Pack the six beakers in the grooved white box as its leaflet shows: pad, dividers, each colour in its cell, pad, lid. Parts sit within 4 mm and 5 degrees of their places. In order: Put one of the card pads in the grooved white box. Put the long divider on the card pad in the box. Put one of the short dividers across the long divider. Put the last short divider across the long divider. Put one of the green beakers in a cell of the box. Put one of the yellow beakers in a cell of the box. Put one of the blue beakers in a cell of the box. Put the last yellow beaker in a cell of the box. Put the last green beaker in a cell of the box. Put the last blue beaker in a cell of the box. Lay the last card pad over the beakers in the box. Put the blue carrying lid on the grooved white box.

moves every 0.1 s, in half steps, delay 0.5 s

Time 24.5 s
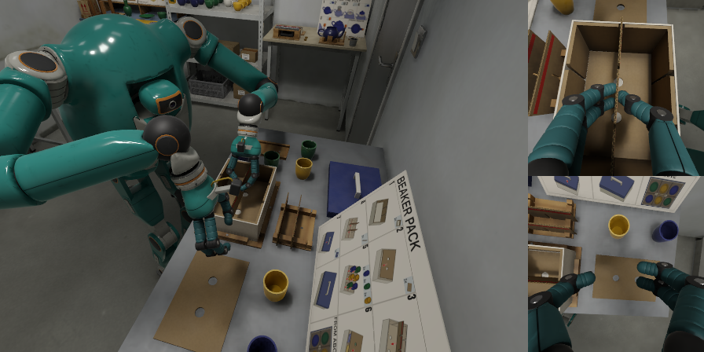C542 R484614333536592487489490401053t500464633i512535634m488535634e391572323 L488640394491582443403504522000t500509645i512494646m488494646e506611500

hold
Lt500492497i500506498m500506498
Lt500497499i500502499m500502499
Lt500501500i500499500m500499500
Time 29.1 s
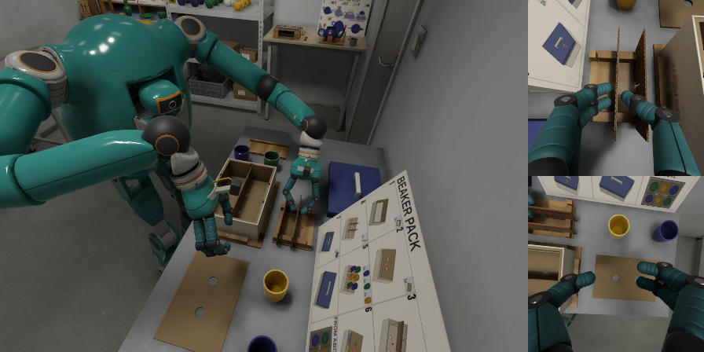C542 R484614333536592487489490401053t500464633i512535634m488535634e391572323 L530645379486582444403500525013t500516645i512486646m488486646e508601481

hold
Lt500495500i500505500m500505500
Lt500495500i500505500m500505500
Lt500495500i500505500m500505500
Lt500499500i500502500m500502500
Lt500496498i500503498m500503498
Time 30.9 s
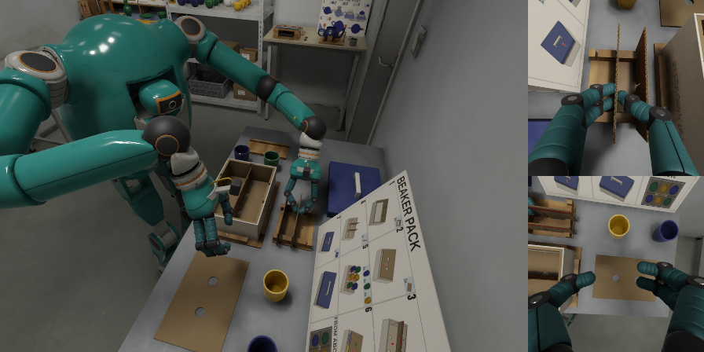C542 R484614333536592487489490401053t500464633i512535634m488535634e391572323 L530643380486582444403500525000t500508645i512493646m488493646e509600481

L479474501511464501500
L475478501511464501500
L472482501511464501500
L470484501509464500500
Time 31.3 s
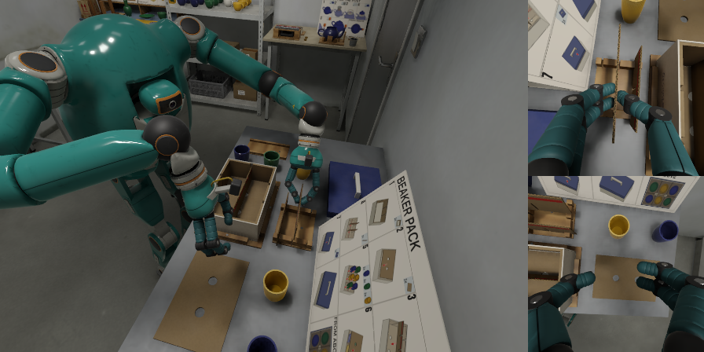C542 R484614333536592487489490401053t500464633i512535634m488535634e391572323 L529633380492584447401499513000t500508645i512493646m488493646e511596482

L470488502507464499500
L468490501505464498500
L468490501505464498500
L468490501505464498500e489506474
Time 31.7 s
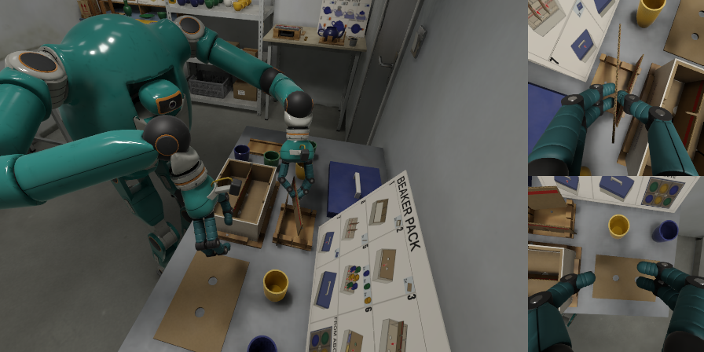C542 R484613333536592487489490401053t500464633i512535634m488535634e391572323 L524628380505588454401499486000t500508645i512493647m488493646e512593480

L468494501504464497500
L467496503502462496500
L467494503500462496500
L466494500501464494500e489494469
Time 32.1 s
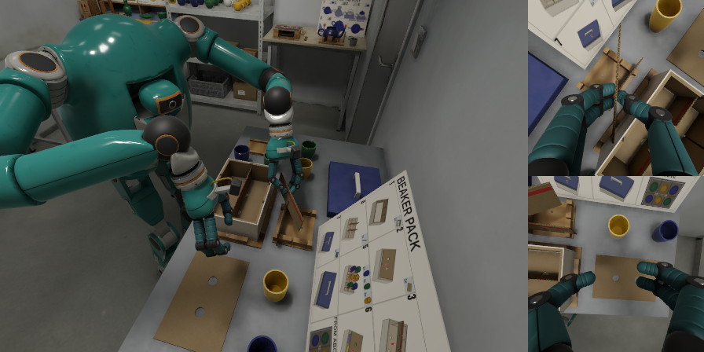C542 R484613333536592487489490401053t500464633i512535634m488535634e391572323 L518626381518590461408501460000t500508645i512493647m488493646e511593476

L468496501501464494500e494476468
R500500500 L468496501499464493500e499464470
L467496503499464493500e499460468
L467496503497464494500e496460464
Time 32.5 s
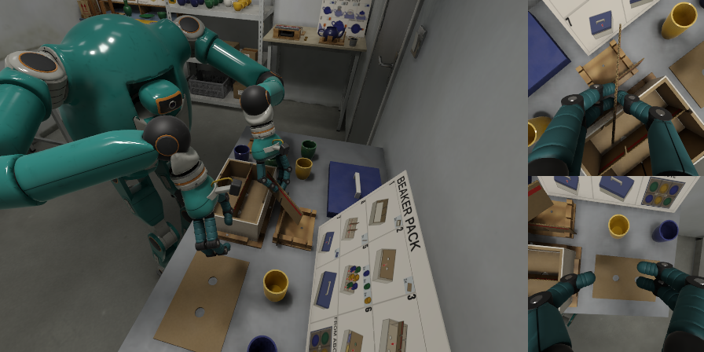C542 R484614333536592487489490401053t500464633i512535634m488535634e391572323 L511624382530590469423504436000t500508645i512493647m488493646e508594470

L468496501495464493500e492460464
L468498501496464491500e487460460
L468498501495464488500e484458458
L462498503494468490500e481464459
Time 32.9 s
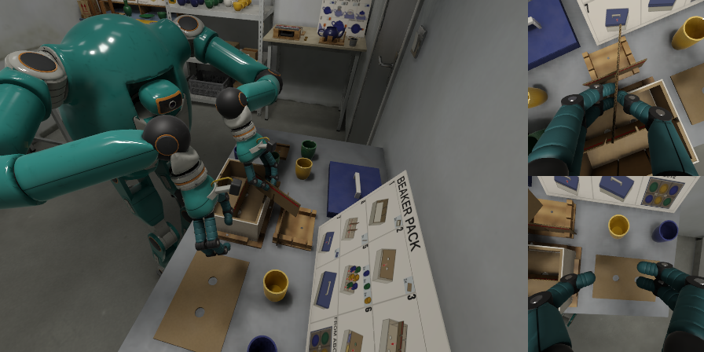C542 R484614333536592487489490401053t500464633i512535634m488535634e391572323 L504623383543588479444507418000t500508645i512493647m488493646e507588463

L455494504495476493500e479468462
L443496506497484496500e476466463
L426496509e474454459
L428500508e474452464
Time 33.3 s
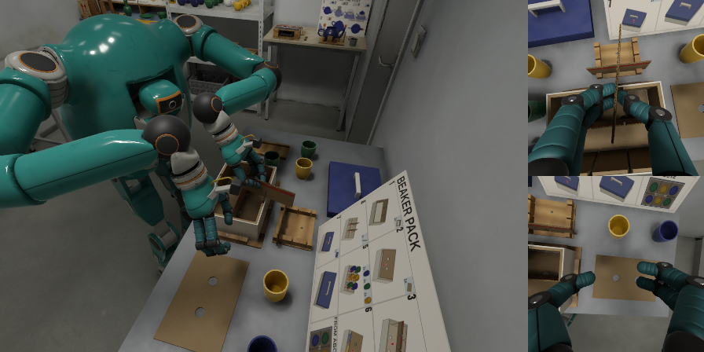C542 R484614333536592487489490401053t500464633i512535634m488535634e391572323 L497623383553584488468507405000t500508645i512493647m488493646e504579455

L450512506e478466473
L472512501e486480484
L490508502e495494493
hold
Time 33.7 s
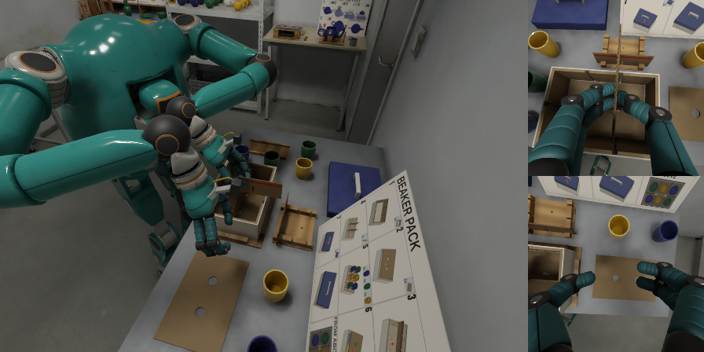C542 R484613333536592487489490401053t500464633i512535634m488535634e391572323 L484622385558581493480505402000t500508645i512493647m488493646e499571446

hold
hold
hold
hold
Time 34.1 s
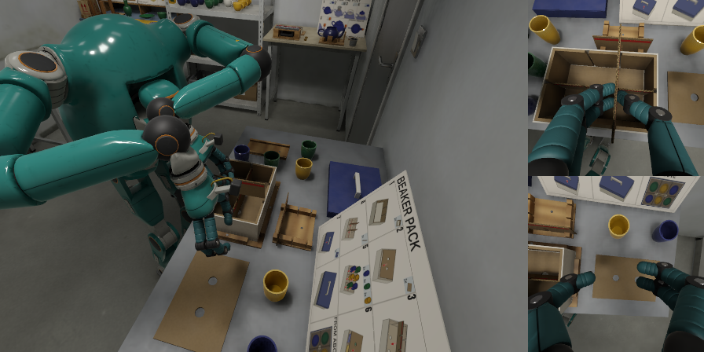C542 R484614333536592487489490401053t500464633i512535634m488535634e391572323 L477624386558581493480505402000t500508645i512493647m488493646e496566442

hold
L502500501498502508500e507486508
L502502501499504515500e514476516
L502506501
L501512503
L504514500
L507512499
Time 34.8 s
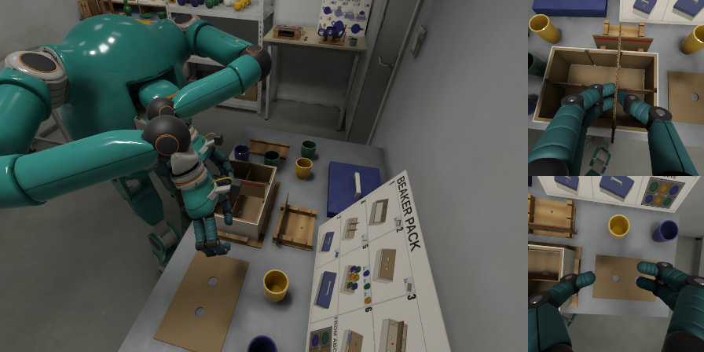C542 R484613333536592487489490401053t500464633i512535634m488535634e391572323 L477624386557582493480505402000t500508645i512493647m488493646e497565443

L504512500498500499500
L498514499497500496500
L496522500497500492500
L493530501498500490500
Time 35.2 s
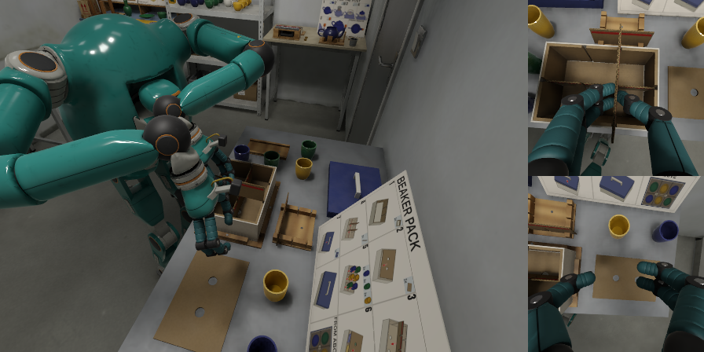C542 R484614333536592487489490401053t500464633i512535634m488535634e391572323 L477625386552585491478504402000t500508645i512493647m488493646e498564445

L495540502
L499546502
L500548500
L500542500
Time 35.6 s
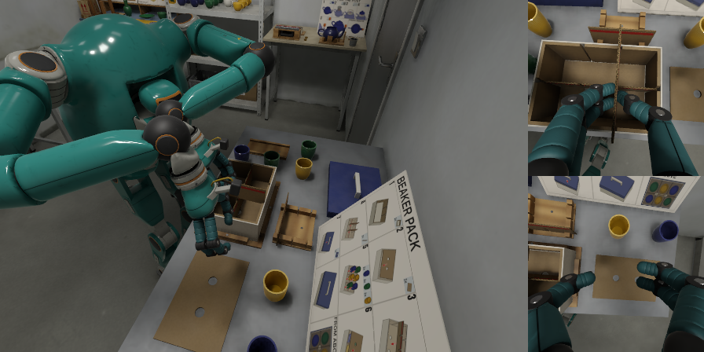C542 R484613333536592487489490401053t500464633i512535634m488535634e391572323 L478629386554584491479503402000t500508645i512493647m488493646e497566444

L500530500
L500520500
L500510500
hold
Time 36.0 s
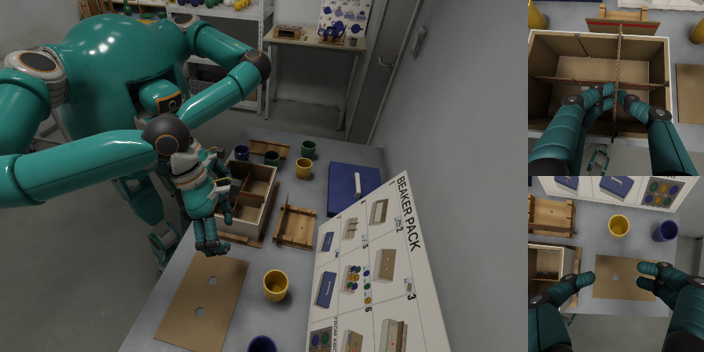C542 R484613333536592487489490401053t500464633i512535634m488535634e391572323 L477638386557582490479503402000t500508645i512493647m488493646e496571443

hold
hold
Lt500495498i500504498m500504498
Lt500499500i500501500m500501500
